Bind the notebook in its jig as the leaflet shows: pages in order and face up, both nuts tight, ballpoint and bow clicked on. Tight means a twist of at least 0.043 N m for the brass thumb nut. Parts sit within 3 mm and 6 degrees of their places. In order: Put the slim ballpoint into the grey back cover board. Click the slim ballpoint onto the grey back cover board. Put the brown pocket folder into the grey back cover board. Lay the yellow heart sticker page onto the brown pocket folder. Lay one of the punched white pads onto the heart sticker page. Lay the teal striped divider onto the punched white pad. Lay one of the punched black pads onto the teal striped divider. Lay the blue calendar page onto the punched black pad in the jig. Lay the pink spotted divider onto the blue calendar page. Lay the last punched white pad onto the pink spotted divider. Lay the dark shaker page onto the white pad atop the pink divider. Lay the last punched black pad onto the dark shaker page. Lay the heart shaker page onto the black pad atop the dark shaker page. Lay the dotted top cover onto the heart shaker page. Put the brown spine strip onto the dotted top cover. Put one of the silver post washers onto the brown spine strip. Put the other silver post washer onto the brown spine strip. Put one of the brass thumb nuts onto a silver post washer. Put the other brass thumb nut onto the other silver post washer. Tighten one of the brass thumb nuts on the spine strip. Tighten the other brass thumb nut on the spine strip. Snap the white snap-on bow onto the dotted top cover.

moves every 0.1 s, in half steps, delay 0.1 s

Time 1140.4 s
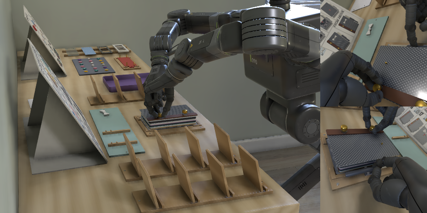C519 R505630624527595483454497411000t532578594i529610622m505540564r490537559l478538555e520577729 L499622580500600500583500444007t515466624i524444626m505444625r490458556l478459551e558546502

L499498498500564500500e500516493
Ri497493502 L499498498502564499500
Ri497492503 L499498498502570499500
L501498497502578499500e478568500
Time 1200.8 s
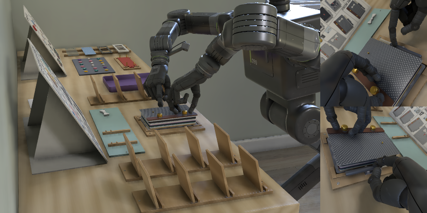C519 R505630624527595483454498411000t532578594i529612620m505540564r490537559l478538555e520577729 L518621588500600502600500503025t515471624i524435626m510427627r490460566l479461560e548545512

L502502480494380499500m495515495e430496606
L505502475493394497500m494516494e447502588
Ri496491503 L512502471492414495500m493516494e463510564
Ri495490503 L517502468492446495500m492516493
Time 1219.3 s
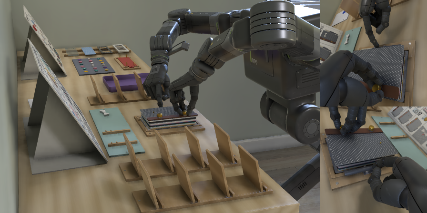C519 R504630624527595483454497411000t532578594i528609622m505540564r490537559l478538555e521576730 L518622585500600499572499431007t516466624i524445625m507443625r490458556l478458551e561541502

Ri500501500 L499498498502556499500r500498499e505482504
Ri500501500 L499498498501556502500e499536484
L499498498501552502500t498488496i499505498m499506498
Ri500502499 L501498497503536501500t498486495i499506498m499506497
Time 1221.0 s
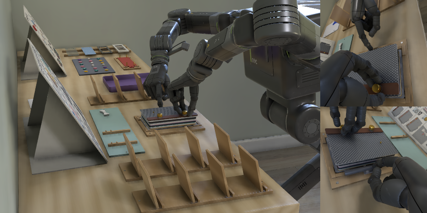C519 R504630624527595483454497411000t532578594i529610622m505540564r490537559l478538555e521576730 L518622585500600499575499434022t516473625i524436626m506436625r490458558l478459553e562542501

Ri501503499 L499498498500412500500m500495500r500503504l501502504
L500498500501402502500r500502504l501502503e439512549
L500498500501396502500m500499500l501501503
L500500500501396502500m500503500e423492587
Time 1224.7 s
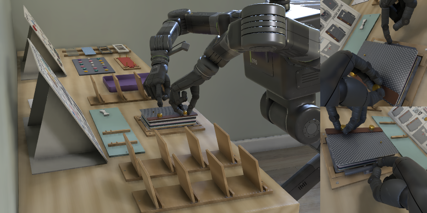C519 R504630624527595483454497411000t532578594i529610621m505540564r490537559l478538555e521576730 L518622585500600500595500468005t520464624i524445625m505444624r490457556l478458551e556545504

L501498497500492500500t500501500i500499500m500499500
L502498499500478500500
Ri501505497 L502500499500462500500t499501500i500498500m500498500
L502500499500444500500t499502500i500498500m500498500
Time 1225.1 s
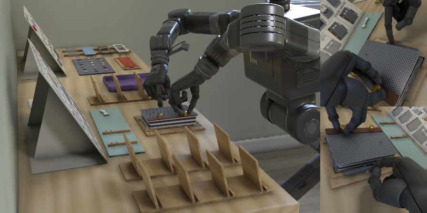C519 R504630624527595483454497411000t532578594i529610622m505540564r490537559l478538555e521576730 L518622585500600500597500477009t520466624i524443625m505443625r490458556l478458551e553545507

Ri501504498 L502500499500432500500t499504500i500495500m500495500r500500501l500500501e448494559
L502498499500424500500t497505500i500494500m501493500r500500503l500500503
L501498497500422500500t497503500i500494500r500501503l500501503
L501500497500424500500t497501500i500497500r500501506l501502505e453502571
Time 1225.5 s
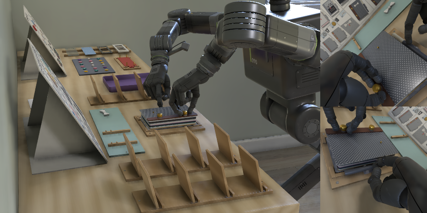C519 R504630625527595483454498411000t532578594i529610621m505540564r490537559l478538555e521576730 L518622585500600500597500522019t518471624i524437625m506437625r490459558l478458553e544545518

L501500497500430500500t498500500l500501503
L502498499498452501500m500500501
Lr500500502l500500502
Lr500500502
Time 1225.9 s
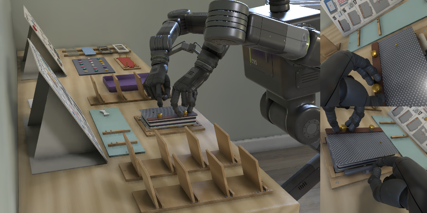C519 R504630625527595483454497411000t532578594i529610621m505540564r490537559l478538555e521577730 L518622585500600500581500559021t516471624i524435625m506435625r490459563l478460556e538546527

Lr500500502
Lr500500502l501500501
Lt500496500i500504500m500505500l501501502
Lt500495500i500505500
Li500505500m500506500
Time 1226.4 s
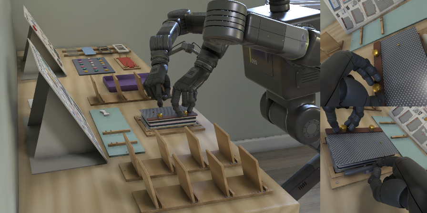C519 R504630624527595483454497411000t532578594i529610621m505540564r490537559l478538555e521577730 L518622585500600500581500559017t516469624i524437625m506438626r490460566l479461559e538546527

Lt499496500i500505500m500506500
Lt499496500i500505500m500506500
Ri501504499 Lt500501500i500505500m500500499
Lt500495498i499502499m500503498
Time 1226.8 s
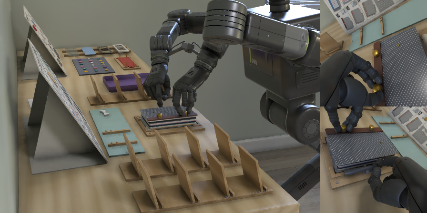C519 R504630624527595483454497411000t532578594i529610621m505540564r490537559l478538555e521577730 L518622585499600500581501559010t515467625i524442626m506442627r490460566l479461560e538545527

Lt501485495i498505497m500508496r500500498l500500498
Lt502480493i498508496m499511495r500500497
Lt502482494r500500497l501500497
Ri500505498 L501498497500508500500r500500497
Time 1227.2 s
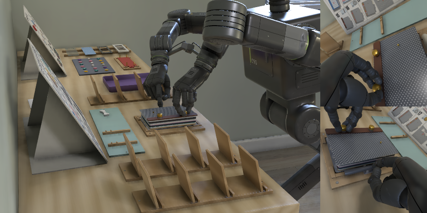C519 R504630624527595483454497411000t532578594i529610622m505540564r490537559l478538555e521577730 L518622585500600500581500559007t515465624i524443625m506442625r490460564l479461558e538546527

L501498497500530500500r500500497l501499497
L501498497500548500500r500500497
Ri501505498 L501498497500556500500e530494455
Ri501504498 L501500497500556500500t500483494m501509496r500500497l500500498
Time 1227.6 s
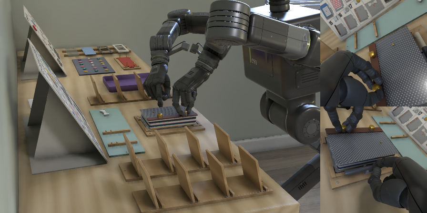C519 R504630624527595483454497411000t532578594i528610622m505540564r490537559l478538555e521576730 L518622585500600500592500540006t517464624i524443625m505443625r490460560l479460555e542545520

Ri501504498 L501500497500554500500t498482493i498509497l500500498
L502500499500556500500t497479492i498510497m500509496r500499497l500500498
L500498500500560500500t496477491i497511496m499510495l500499498e542502447
Ri500501499 L500498500503556501500t495476490
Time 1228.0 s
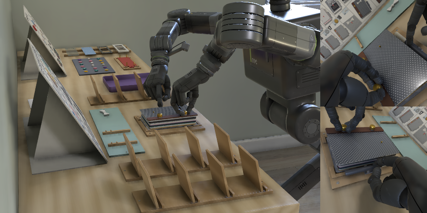C519 R505630624527595484454498411000t532578594i530613620m505540564r490537559l478538555e520576729 L518622585500600499600500504005t520464624i524444625m506445625r490459557l479460552e549545510

Ri499500500 L502500499503534501500i497511495m500510495r499499499
Ri499499500 Lt493477490i498512495l500499500
L500498500500502500500
Ri499498501 Lt491477490m500509496r500498499
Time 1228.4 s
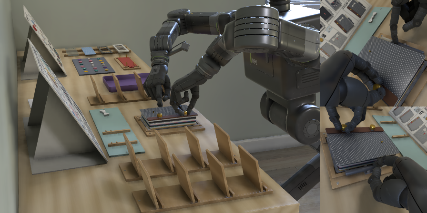C519 R505630624527595484454498411000t532578594i529613620m505540564r490537559l478538555e520577729 L518622585500600500599500483004t521463624i524443625m505445625r490458556l478459551e553546506

Ri499499501 Lt492480492i498511496m500507496r500499499
R503496501 Lt497492497i499504498m500503498
R503492501i499497501 Lt501500500i500499500m500499500r500501500
R502480499i499496501 L500498500t501501500i500498500
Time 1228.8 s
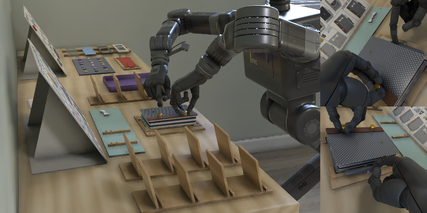C519 R505630624527595484454498411000t532578594i529613620m505540564r490537559l478538555e520576729 L518622585500600500599500483005t521464624i524443625m505445625r490457556l478458551e553546506

R502470499i500496501 L500496500t500501500i500498500m500497500
R502456499i500499501 L502480496t499501500i500498500m500497500
R503450501 L506460487503502501500t499504500i500496500m500494500r500500501e532472484
R502450499i500501500 L511452450512506500500t496508499i500493500m501490500r500502503l500500503
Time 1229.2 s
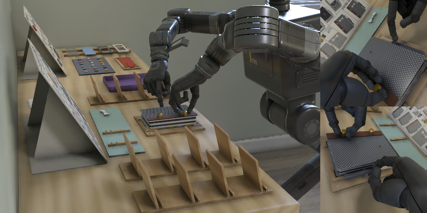C519 R504624624528595485454499411000t532578594i528609622m505540564r490537559l478538555e520574729 L518620585500600500599500483011t522467624i524440625m505442625r490458556l478458551e555544505

R503460498 L517458408522512500500t495507500r500501506l500502505
R502474496 L523466376531514499500t495504500r500501504l500501503
R502486496 L523468369532516501500l501502504
L520466371532514501500r500500502
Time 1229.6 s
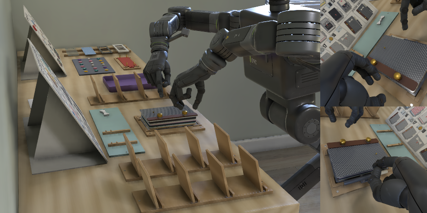C519 R505618624528595485454499411000t532578594i529610621m505540564r490537559l478538555e520572729 L521612567501599515597503476026t516474624i524433625m506433625r490460561l478460555e589551485

L518466372532516501500l501501503
L519466374532516501500t499500500r500500502l500500502
R501500502 L521468373532518501500r500500502
L520470383529516501500r500500502l500500501
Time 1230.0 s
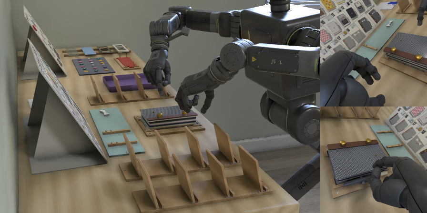C519 R505617624528595485454499411000t532578594i529610621m505540564r490537559l478538555e520572729 L525606543502593536594510468026t515474624i524433625m506433625r490460564l479461559e617565481

L517474408524514501500r500500502
L513482442515510502500
L507490474507506500500
L501496494
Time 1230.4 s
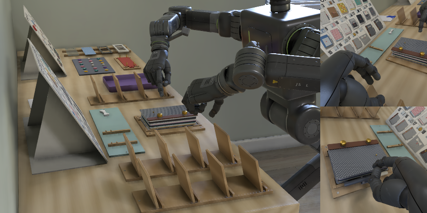C519 R505617624528595485454499411000t532578594i529610621m505540564r490537559l478538555e520572729 L528601527504587549591517463026t515474624i524433625m506433625r490460566l479461560e623569482

hold
hold
hold
hold
R501498502
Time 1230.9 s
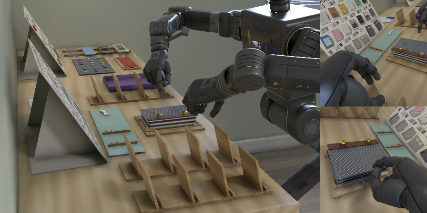C519 R505617624528595485454499411000t532578594i529610621m505540564r490537559l478538555e520572729 L528601527505587549591516462026t515474624i524433625m506433625r490460566l479461560e623568482

R500498504 L500500504
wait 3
Rt500499501
Rt500488513i497499501m500500501
Rt495464528i492498502m500501504r500501501l501500501
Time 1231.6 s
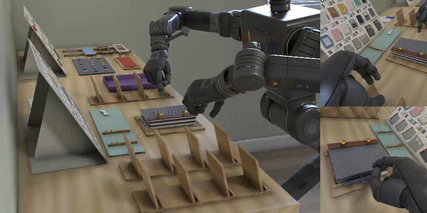C519 R505617624528595485454499411000t533577595i528610621m505540564r490537559l478538555e520572730 L527601527505587549591516462026t515474624i524433625m506433625r490460566l479461560e622568482

Rt490438530i491497502m501501506r500501503
Rt486426515i492496501m501503508r500502506l501501503
Rt487445502i494497501m501503506l501500502
Rt491470495m500502504
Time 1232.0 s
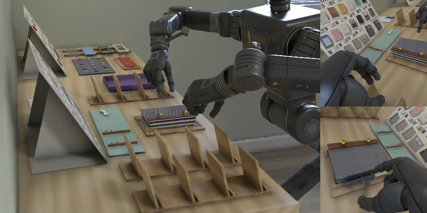C519 R505617624528595485454499411053t521507627i518606624m506542572r490539563l479538557e520572730 L527601527505587549591516462026t515474624i524433625m506433625r490460566l479461560e622568482

Rt496489497r500501502l500500501
hold
hold
Rl500501501
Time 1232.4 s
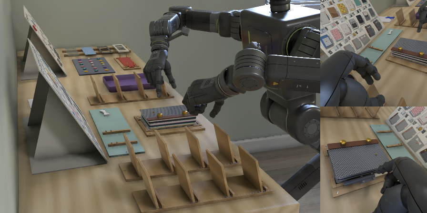C519 R505617624528595485454499411072t515488623i515606624m506544574r490540566l479538558e520572730 L527601527505587549591516462026t515474624i524433625m506433625r490460566l479461560e622568482

R501496502t500506501i500493502
R500480500500502500500t500512502i500487502
R496462500501506502500t500514500i500484498
R467452493506514506500t500512496i500488495
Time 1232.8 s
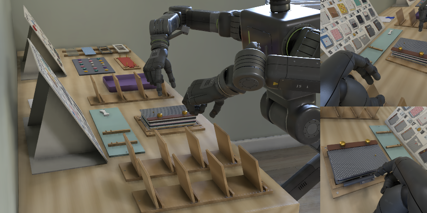C519 R504614624527595485453500412053t515500625i515592625m506544574r490540566l478539559e520571730 L527601527505587549591516462026t515474624i524433625m506433625r490460566l479461560e622568482

R434454485511524510500t500510490i500490487
R401468478513532513500t501512484i501489485
R384482474513538513500t501509487i501490489e453476445
R377490471514540515500t501511492i501490495e450476437
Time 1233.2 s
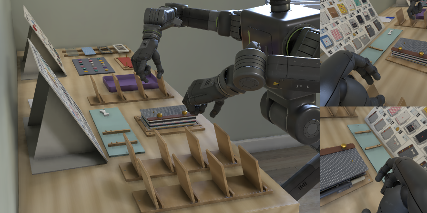C519 R487608621518598488436502423030t516515610i516576609m506544574r490540566l478539559e513568722 L527601527505587549591516462026t515474624i524433625m506433625r490460566l479461560e622568482

R375492471515540516500t501510497i501491499e450476430
R376496473515538516500t501510499i501495500e453484426
R378500473514538515500t501508499i501495500e457484421
R402526477513532513500t499496499i500498499m500500499
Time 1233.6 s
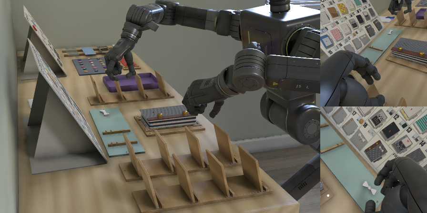C519 R462607615507600495419503442015t517527607i517568608m506544574r490540566l478539559e504564707 L527601527505587549591516462026t515474624i524433625m506433625r490460566l479461560e622569482

R427552482510526512500t499494500i500498500m500499500
R460578493505518508500t500499500i500498500m500499500
R483584499503510505500m500500501
R498578504t501505500m500501500
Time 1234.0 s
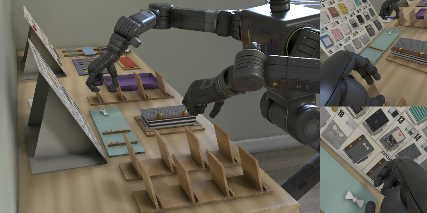C519 R452620613501600499411501454015t517524607i518565608m506543574r490540566l478539559e500568700 L527602527505587549591516462026t515474624i524433625m506433625r490460566l479461560e623568482

R502560503501502502500t500505500
R503534501t500502499i500497499m500500499
Rt500500499i500499500m499500500
R501500502t500499500i500499500m500500501
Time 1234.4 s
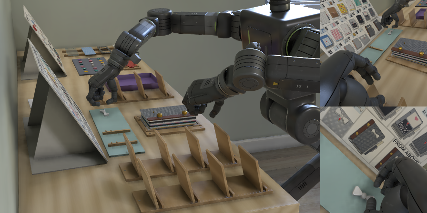C519 R452628613501600500411501454011t517528606i518563607m506543574r490540566l478539559e500572699 L527601527505587549591516462026t515474624i524433625m506433625r490460566l479461560e623568482

Rt500501500i500501500m500500501
Ri500501500
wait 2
R504512500498504501500t500504500i500495500
R508526497499508503500
R508532497500508500500t500504500i500495500
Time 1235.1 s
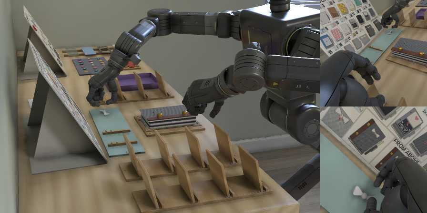C519 R452630612500600500410500456007t517531606i518562608m506543575r490540566l478539559e499573699 L527601527505587549591516462026t515474624i524433625m506433625r490460566l479461560e623568482

R504526500i500495500
R499518503t500502500i501495500
Rt500502501i501495500
R501502502t500503501i501495500
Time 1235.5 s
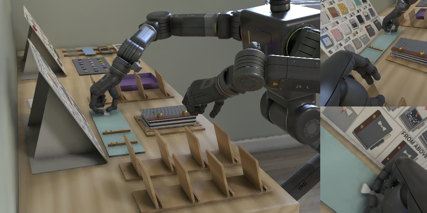C519 R453635612500600500409500458001t517534606i519557608m506543575r490540566l478539559e499575698 L527602527505587549591516462026t515474624i524433625m506433625r490460566l479461560e623568482

Rt500500499i500498499m500500499
Rt501503497i501496497m500500497r500500498l501501499
Rt501506496i501494495r500500497l501501497
Rt501506497i501495497m500500497r500500497
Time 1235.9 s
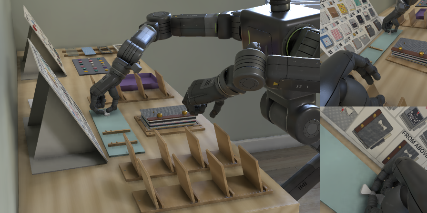C519 R453635612500600500409500458001t517534606i519556608m506543573r490540565l479539558e499575698 L527601527505587549591516462026t515474624i524433625m506433625r490460566l479461560e623568482

Rm500500497r500500497l501500498
R501494502m500500497r500500497l500500498
R501488502m500500497r500500497l500500498
R501470502
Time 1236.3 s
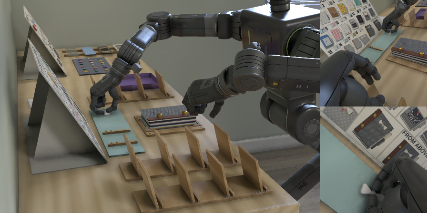C519 R453635612500600500409500458001t518534606i519556608m506543569r490540561l479540555e499575698 L527602527505587549591516462026t515474624i524433625m506433625r490460566l479461560e623568482

R502450503m500500497r500501497l500501498
R507428500
R519418493500502500500i501494496m500500497r500501497l500501498
R550428478500506500500
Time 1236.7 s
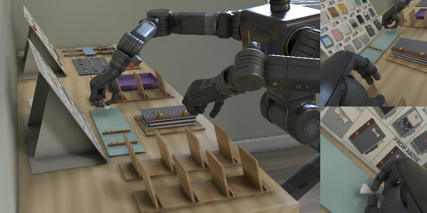C519 R453625612500600500409500459001t518534606i519556608m506544566r490541558l478541553e499569698 L527601527505587549591516462026t515474624i524433625m506433625r490460566l479461560e623568482

R582448462500510500500
R605470449500510500500m500501498r499501499l500501499e488474458
R615482443500510500500
R617492445502512499500
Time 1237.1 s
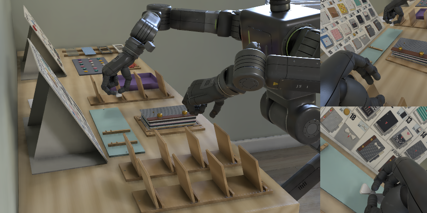C519 R469616604500600499407500464001t518534606i519556608m506544563r490542556l478542551e497564691 L527602527505587549591516462026t515474624i524433625m506433625r490460566l479461560e623568482

R610498449502512499500
R587512458500508500500
R563526472500506500500
R534536486
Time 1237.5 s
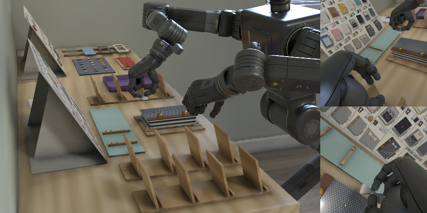C519 R488617594499600500404499470002t518534606i519556608m506545562r490542556l478542551e495564679 L527602527505587549591516462026t515474624i524433625m506433625r490460566l479461560e622568482

R512534497
R504524502
R502512503
R501502502
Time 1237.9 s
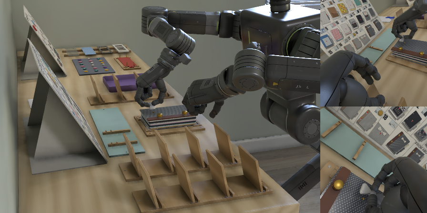C519 R491623593500600500404500472002t518534606i519556608m506545562r489542556l478542551e494567677 L527601527505587549591516462026t515474624i524433625m506433625r490460566l479461560e622568482

hold
hold
hold
R506502501500504500500
R510504501500506500500
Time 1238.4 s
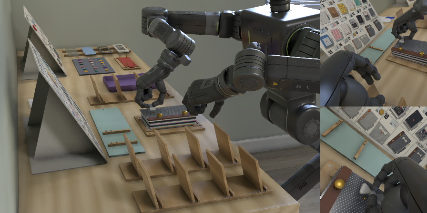C519 R491623593500600500404500472002t518534606i519556608m506545562r489542556l478542551e494567677 L527601527505587549591516462026t515474624i524433625m506433625r490460566l479461560e622568482

R513506499500506500500
R512506500500506500500
R508508502
R504510502
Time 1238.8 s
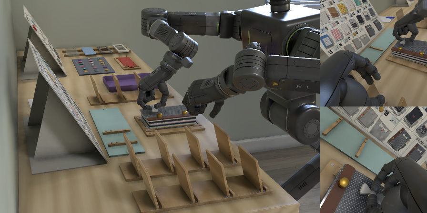C519 R493625592500600500403500476002t518534606i519556608m506545562r489542556l478542551e494568674 L527602527505587549591516462026t515474624i524433625m506433625r490460566l479461560e622568482

R503510501
R501508502
R501504502
hold
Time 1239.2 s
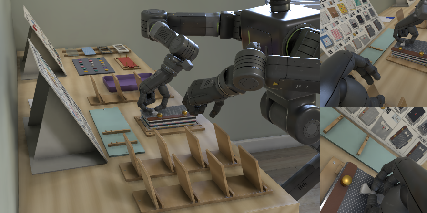C519 R493626592500600500403500476002t518534606i519556608m506545562r489542556l478542551e494569674 L527601527505587549591516462026t515474624i524433625m506433625r490460566l479461560e622568482

hold
R501508502t501510495i501490494m500500501r500501501l501499501
R501514502t502516491i503484490
R502520503t503517490i504483489r500501500
R502524503l500500499
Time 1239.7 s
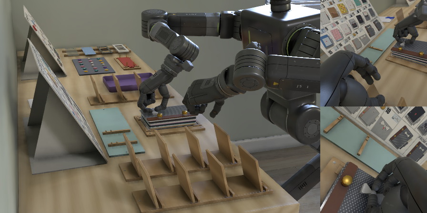C519 R493627592499600499403499476002t517534605i518557608m506544563r490543557l478541552e494570674 L528601527505587549591516462026t515474624i524433625m506433625r490460566l479461560e622568482

hold
R501522502t502517490i504482488m500501499r500500499l500501499
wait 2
R501508502
R502496503
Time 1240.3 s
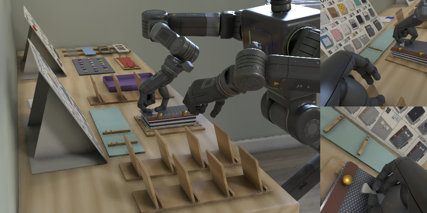C519 R493627592499600499403499476002t517535605i519557607m506545562r490543556l478542551e494570674 L528601527505587549591516462026t515474624i524433625m506433625r490460566l479461560e622568482

R502492503
R502490503
R501490502t502516490i503484489
Rt502512493i503488492r500501499
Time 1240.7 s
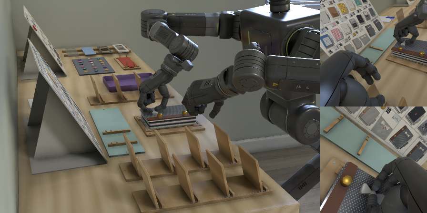C519 R493626592500600500403500476002t518534606i519556608m506545562r490543556l478542551e494569674 L527602527505587549591516462026t515474624i524433625m506433625r490460566l479461560e622568482

Rt501507496i502491495m500500499
Ri502491495
hold
Rm500500501
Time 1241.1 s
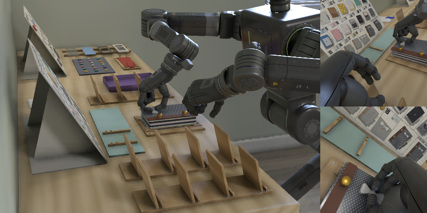C519 R493626592500600500403500476002t518534606i519556608m506545562r490544555l478542551e494569674 L527601527505587549591516462026t515474624i524433625m506433625r490460566l479461560e622568482

R502500503
R502502503t501509495
R502504503
R501502502
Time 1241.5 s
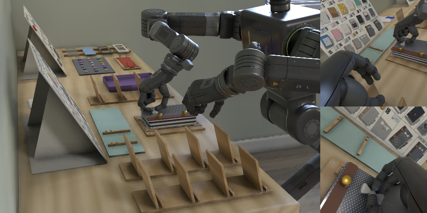C519 R494626592500600500403500476002t518534606i519556608m506545563r490544555l478542551e494569674 L527601527505587549591516462026t515474624i524433625m506433625r490460566l479461560e622568482

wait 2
Rt500507497i501492496
Rt500503499i500497499
Rt500499500i500501500
Rt500499500
Rt500498500i500503500
Rt500497500i500504500r500500501
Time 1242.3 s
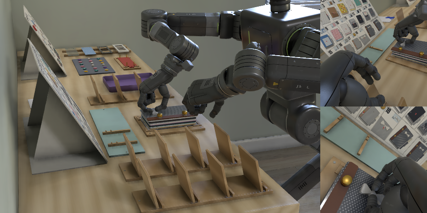C519 R494626592500600500403500476003t518533606i518557608m506545563r490544555l478542551e494569674 L527601527505587549591516462026t515474624i524433625m506433625r490460566l479461560e622568482

Rt500492500i499509500m500499505r500499502l500499501
Rt499490500i498512499m500499506r500498503l501498505
Rt499493500m500500506r500499505l500498504
Ri499504500m500500506r500497505l501498506
